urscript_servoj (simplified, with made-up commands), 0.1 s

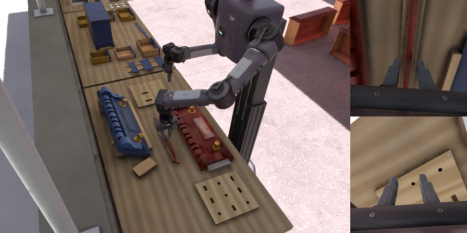R joints -21 1 8 112 64 -94 -45, 291 -341 103, 0 0 -100, 44 90 0, 37. L joints 57 19 -89 65 -66 -24 41, 477 89 57, 0 0 -100, 100 0 0, 28. Torso joints 946. Base. Camera 827 1035 1137, -28 -68 -68, -93 38 1
right: servoj([-0.3679, 0.0171, 0.1380, 1.9627, 1.1140, -1.6399, -0.7785])
right: rq_move(170)
left: servoj([0.9912, 0.3317, -1.5509, 1.1345, -1.1583, -0.4137, 0.7114])
left: rq_move(191)
set_torso([0.946])
set_base([0.000, 0.000, 0.0000])

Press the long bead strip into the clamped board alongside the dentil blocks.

right: servoj([-0.3691, 0.0205, 0.1358, 1.9648, 1.1145, -1.6430, -0.7755])
left: servoj([1.0061, 0.2983, -1.5843, 1.1141, -1.1451, -0.3966, 0.7353])
set_base([0.000, 0.000, 0.0001])
